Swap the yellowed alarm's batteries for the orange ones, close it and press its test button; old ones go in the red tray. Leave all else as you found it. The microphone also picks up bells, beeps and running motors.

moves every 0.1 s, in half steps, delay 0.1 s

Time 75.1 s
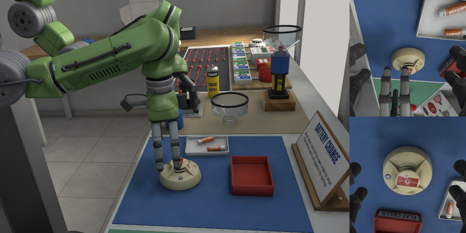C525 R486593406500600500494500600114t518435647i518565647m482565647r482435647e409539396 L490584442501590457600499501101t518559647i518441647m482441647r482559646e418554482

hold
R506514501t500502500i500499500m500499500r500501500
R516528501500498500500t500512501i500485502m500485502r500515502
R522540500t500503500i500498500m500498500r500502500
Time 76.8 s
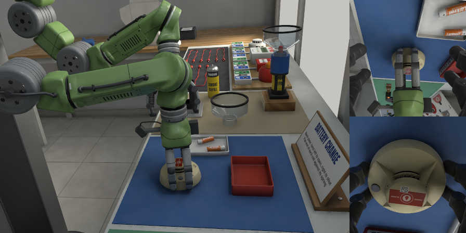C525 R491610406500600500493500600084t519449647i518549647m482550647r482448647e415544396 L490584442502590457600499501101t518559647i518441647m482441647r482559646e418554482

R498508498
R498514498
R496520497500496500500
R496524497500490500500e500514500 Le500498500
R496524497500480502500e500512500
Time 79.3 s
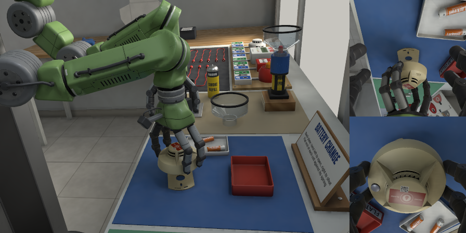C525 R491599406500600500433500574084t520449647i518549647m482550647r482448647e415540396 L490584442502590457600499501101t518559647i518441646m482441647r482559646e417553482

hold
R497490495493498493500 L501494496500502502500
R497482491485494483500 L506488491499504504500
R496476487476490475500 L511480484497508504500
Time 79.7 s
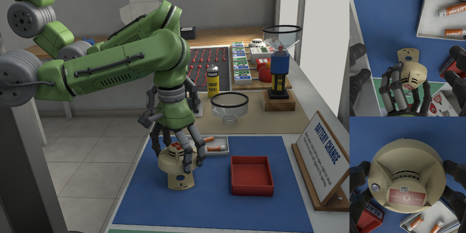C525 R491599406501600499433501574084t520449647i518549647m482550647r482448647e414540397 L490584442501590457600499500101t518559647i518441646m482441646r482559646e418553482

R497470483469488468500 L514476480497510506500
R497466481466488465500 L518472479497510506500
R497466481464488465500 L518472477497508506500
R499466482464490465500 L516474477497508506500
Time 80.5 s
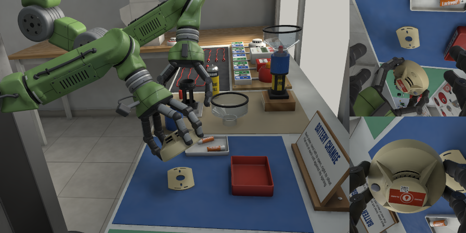C525 R493585397547578459438562548084t520449647i518549647m482550647r482448647e390548397 L497574434487588454599507487101t518559647i518441646m482441646r482559646e435543478

R500470480461492469500 L516472479497510506500e537464488
R500470480459494468500 L516474479495510505500
R500470480459494468500 L516474479495508505500
R500470480459496470500 L516474479497508506500
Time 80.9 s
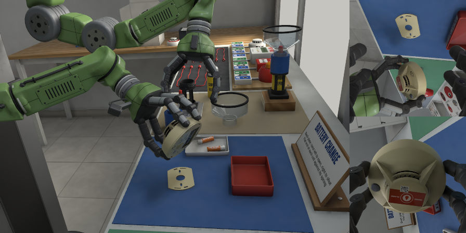C525 R494577392568545442457588518084t520449647i518549647m482550647r482448647e382552395 L502568428479586453597512478101t518559647i518441646m482441646r482559646e443536475

R500468478459496470500 L518472479497508506500
R502470478459496470500 L518474481495510505500
R500470478459494470500 L516474479495510505500
R495472481462484475500 L516474479495508505500
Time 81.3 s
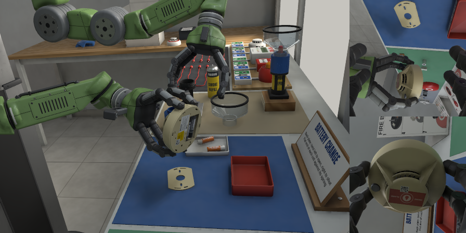C525 R495570388576514436475597492084t520449647i518549647m482550647r482448647e378556393 L506563424472584452595516473101t518559647i518441646m482441646r482559646e451529472

R493476482463472479500 L516474479495508505500
R491478482467466480500 L514472478495508505500
R489478484469464482500 L514472478497508506500
R489472484467464482500 L514474478497508504500e531442485
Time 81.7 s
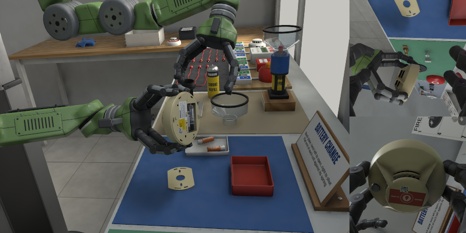C525 R495563384586480453500592460084t519449647i518549647m482550647r482448647e369558389 L510557419464580451591519464101t518559647i518441646m482441646r482559646e459522469

R490466486467464482500e479510504 L513476476495508503500e527444485
R492464486471468482500 L507480475496508501500
R492464486473470483500 L501484474496506501500
R494462487473470483500 L497486473496504499500
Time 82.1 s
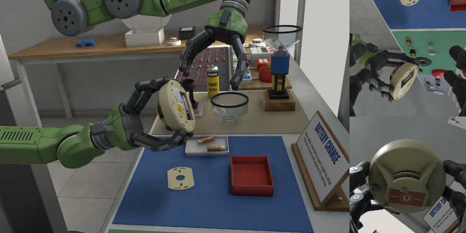C525 R493557381590462479521580444084t519449647i518549647m482550647r482448647e362560391 L513553414459578452589521459101t518559647i518441646m482441646r482559646e465512466

R494460489471470480500e531514510 L491486472496504499500
R494464489469468478500e547516500 L487488469496504497500e501498492
R496468489469466478500 L486490467498504498500
R496472487468464476500 L486488465498506498500
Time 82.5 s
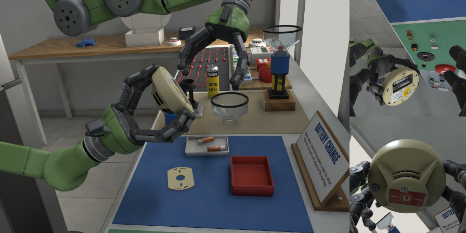C525 R492548378584448512547560435084t519449647i518549647m482550647r482448647e367563393 L512550407457576451587520454101t518559647i518441646m482441646r482559646e466511463

R496478487468466474500 L484490465496506497500
R498482487470466472500 L484492467496504497500
R496486487470466472500 L483492469497504495500
R496490487471466470500 L483490469
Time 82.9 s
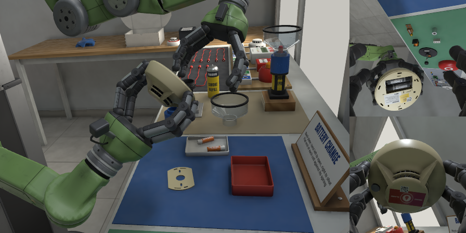C525 R491544376567440544572535439084t519449647i518549647m482550647r482448647e384564385 L509548399457576452585517451101t518559647i518441646m482441646r482559646e465510459

R496496489471466470500 L484490467496504497500
R496500489474470473500 L486490467496506497500
R497500493482478478500 L485492469498504498500
R498498498490486486500 L487490473498504498500
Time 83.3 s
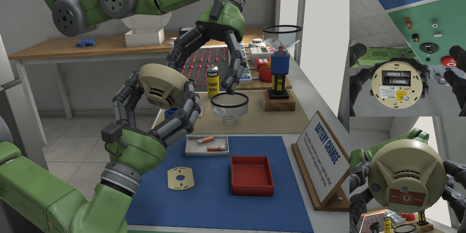C525 R490544374544441568587510452084t519449647i518549647m482550647r482448646e403560371 L507546392457576452584514448101t518559647i518441646m482441646r482559646e465510456

L487492481
R497494506498498498500 L490494490498502498500
hold
L498498502498500500500
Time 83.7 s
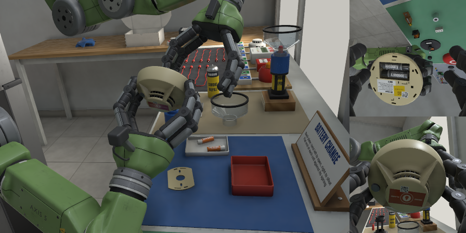C525 R490545373533442574591500460084t519449647i518549647m482550647r482448647e408557368 L504545386457577452583512445101t518559647i518441646m482441646r482559646e464510453

hold
hold
hold
L497498504
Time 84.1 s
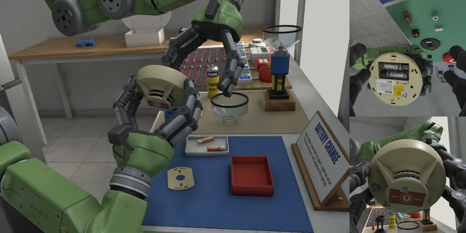C525 R490544373533442575591500460084t519449647i518549647m482550647r482448647e408557368 L504545386457576452583512445101t518559647i518441646m482441646r482559646e464510453

R497496506 L497498506
L497498506
hold
R498498502
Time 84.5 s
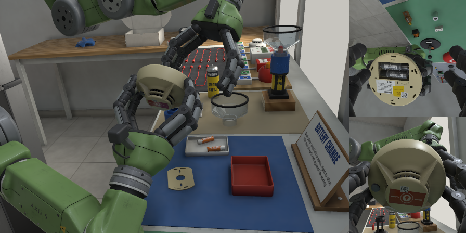C525 R490544373533442575591500460084t519449647i518549647m482550647r482448647e408557368 L504545387457576452583512445101t518559647i518441646m482441646r482559646e464510453

hold
hold
L494504497
L492508490502500500500
L490512486
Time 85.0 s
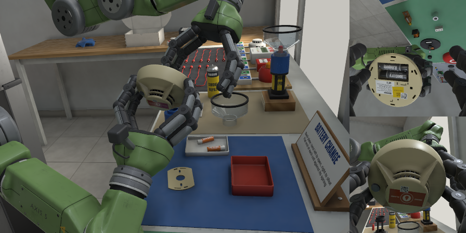C525 R490544373533442575591500460084t519449647i518549647m482550647r482448647e408557368 L504545386457576452583512445101t518559647i518441646m482441646r482559646e464511453

L491512482502498500500
L491514484
L492510488
L492510488
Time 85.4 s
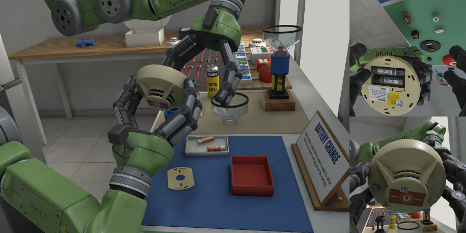C525 R490544373533442575591500460084t519449647i518549647m482550647r482448647e408557368 L503549382457577453583513446101t518559647i518441646m482441646r482559646e464512451

L494508491500500500500
L496506491
L499504492
L503502492
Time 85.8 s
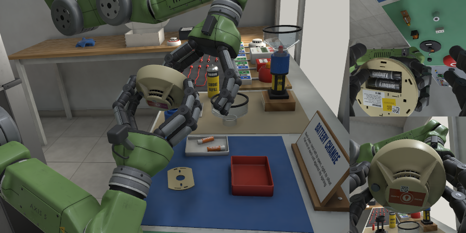C525 R489544373533442575592500460084t519449647i518549647m482550647r482448646e408557368 L502551380457577453583514446101t518559647i518441646m482440646r482559646e464513450

L507502495m500503501
L511500494m500505502
L513500496m500507502
L511498496
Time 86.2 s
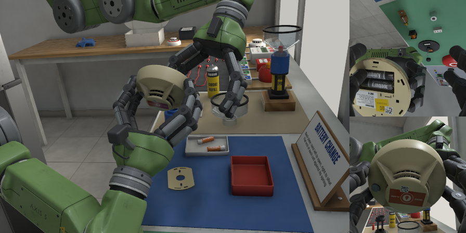C525 R490544373533442575591500460084t519449647i518549647m482550647r482448646e408557368 L504551378456577453583514446101t518559647i518441646m482435646r482559646e466512448

L511496498m500509501
L508496499m500513502
Lm500516502
Ri499447486m499447486r499554486 Lm500519503
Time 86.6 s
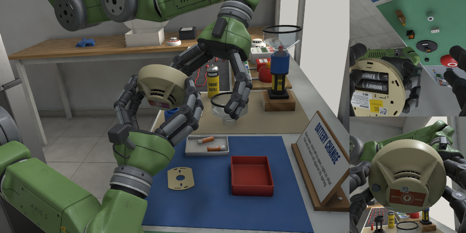C525 R490544373533442575591499459084t519450647i518549646m482550647r482449647e408557368 L506551377457577453583514446102t518559646i518441646m482430644r482559646e467511447

Lm500522503
Ri499447486m499446486r499554486 Lm500524503
Ri499447486m499446486r499554486 L508496501m500526503
Rt500534495i499447486m499446486r499554486 L514494499m500527503
Ri499447485m499446485r499553486 L516492503m500530503
Ri499446485m499445485r499552486 L513488508m500534504
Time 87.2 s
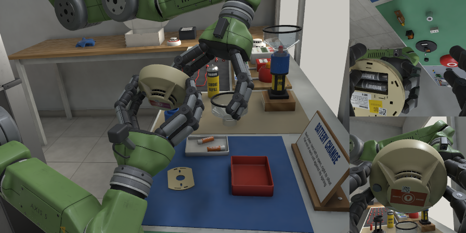C525 R490544373533442574591499458084t519451647i518551647m482552647r482450647e408557368 L507552376457577453583514446102t518559646i518441646m482429644r482559646e468511446

Ri499445486m499444486r499551487 L510486512m500536503
Ri499445486m499444486r499551487 L508486514m500539503
Ri499445486m499444486r499551487 L501488514m500541503
Ri499445486m499444486r499551487 L494490513m500542502
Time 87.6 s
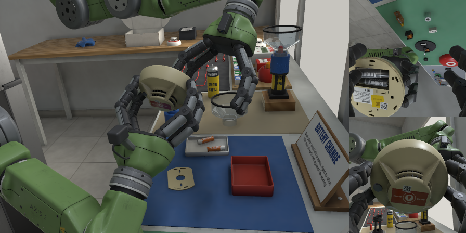C525 R490544373534442574591499458084t520452647i518552646m482553647r482451647e408557368 L509550378457577453583513445102t518559646i518441646m482430644r482559646e469509447

Ri499445486m499444486r499551487 L487492514m500541501
Ri499445486m499444486r499551487 L481492517m500539500
Ri499445486m499444486r499551487 L481494515
Ri499445486m499444486r499551487 L484496509
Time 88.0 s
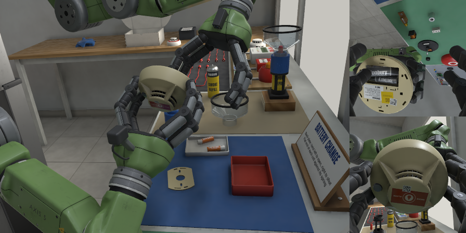C525 R490545373534442574591499458084t520452647i518551646m482552647r482451647e408557368 L506548381456577453583513445102t518559647i518441646m482445647r482559646e467510450

Ri499445486m499444486r499551487 L486498510m500526499
Ri499445485m499444485r499552486 L490496512t500499500i500503500m500517499r500497500
Ri499445485m499444485r499552486 L497490516505488507500t500493500i500508500m500500499r500492500
Ri499444485m499443485r499552487 L503488517512478512500t500488500i500512500m500494499r500488500
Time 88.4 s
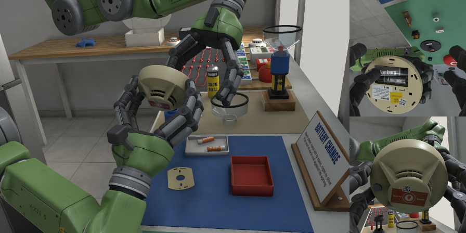C525 R490544373533442575591499459084t520452647i518551646m482552647r482450647e408557368 L503548384457577453583513446101t518559647i518442646m482456648r482558646e464511451

Ri499444484m499443484r499552486 L504490513513472517500t500488500i500512499m500493499r500488499
Ri499444484m499443484r499552486 L497492508511468518500t500491499i500512494m500494500r500488494
Ri499444484m499443484r499552486e505496497 L491496504509466518500t500494497i500513488m500497500r500487488e490518510
Ri499445485m499444485r499552487 L489498504509466518500t500494494i500513486r500487486
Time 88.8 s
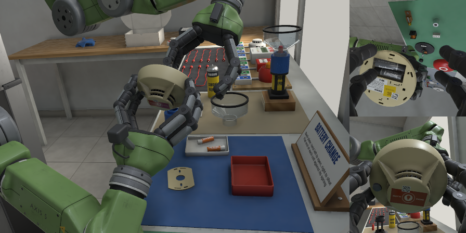C525 R490544373533442575591500459084t520451647i518551646m482552647r482450647e408557368 L504546386457576452589526461076t518546647i518454646m482451647r482546646e463509453

Ri499445485m499444485r499552487 L487498502507468518500t500494492i500511490r500489490
Ri499445485m499444485r499552487 L487498502507468518500t500491489i500510496r500490496
Ri499445485m499444485r499552487 L487498502507468519500t500490490i500509499r500491499
Ri499445485m499444485r499552487 L488500500507468519500t500492494i500506500r500494500
